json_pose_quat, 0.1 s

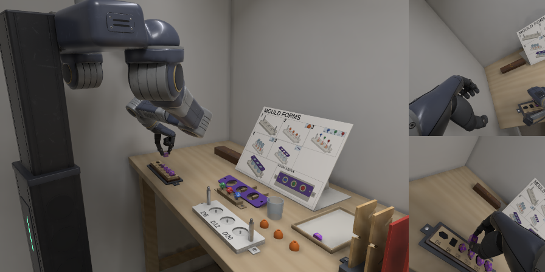R 390 208 88, 0 -1 -100, 98 -21 0, 5, tips 16 33 125, 16 61 126, 7 45 62, -10 43 56, -22 42 51. L 383 380 451, 0 -2 -100, -100 3 0, 54, tips 15 -12 124, 21 -81 126, 4 -82 125, -13 -82 122, -28 -84 109. Base. Camera -291 -759 469, 66 70 -26, 73 -69 -1
{"right": {"position": [0.390, 0.208, 0.088], "rotation": [0.001, 0.778, 0.628, -0.003], "gripper": 0.005, "thumb": [0.016, 0.033, 0.125], "index": [0.016, 0.061, 0.126], "middle": [0.007, 0.045, 0.062], "ring": [-0.010, 0.043, 0.056], "little": [-0.022, 0.042, 0.051]}, "left": {"position": [0.383, 0.380, 0.451], "rotation": [0.007, 0.698, -0.716, 0.008], "gripper": 0.054, "thumb": [0.015, -0.012, 0.124], "index": [0.021, -0.081, 0.126], "middle": [0.004, -0.082, 0.125], "ring": [-0.013, -0.082, 0.122], "little": [-0.028, -0.084, 0.109]}, "base": [0.000, 0.000, 0.000]}

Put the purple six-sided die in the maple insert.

{"right": {"position": [0.386, 0.240, 0.061], "rotation": [0.000, 0.792, 0.611, 0.002], "gripper": 0.000, "thumb": [0.017, 0.043, 0.122], "index": [0.018, 0.051, 0.123], "ring": [-0.011, 0.044, 0.055], "little": [-0.021, 0.042, 0.051]}, "left": {"gripper": 0.055}}
